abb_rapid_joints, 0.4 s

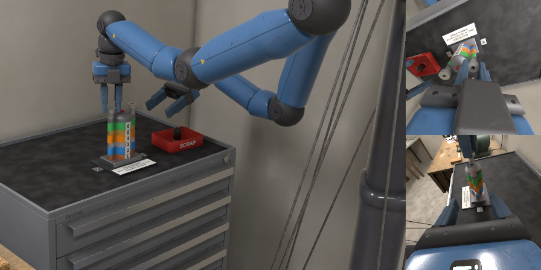R joints 35 7 98 67 -100 102, 511 -270 139, 47 78 -42, 86 -51 0, 72. L joints -33 53 52 0 -105 152, 606 -126 174, 0 0 -100, 87 49 0, 25. Torso joints 839. Base. Camera 46 1407 705, 18 -92 -35, -97 -22 6
T_ROB_R: MoveAbsJ [34.9,7.0,97.8,66.7,-99.7,101.7], vmax, fine, tool0;
T_ROB_R: g_MoveTo 72.3;
T_ROB_L: MoveAbsJ [-33.0,52.7,52.0,0.1,-104.7,152.1], vmax, fine, tool0;
T_ROB_L: g_MoveTo 25.0;
Set_torso [839.3];
Set_base [0.0,0.0,0.0];

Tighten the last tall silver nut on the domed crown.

T_ROB_R: MoveAbsJ [34.9,7.0,97.9,66.7,-99.7,101.8], vmax, fine, tool0;
T_ROB_L: MoveAbsJ [-33.0,52.6,52.2,0.0,-104.8,105.4], vmax, fine, tool0;
T_ROB_L: g_MoveTo 16.1;
Set_base [-0.1,0.1,0.0];
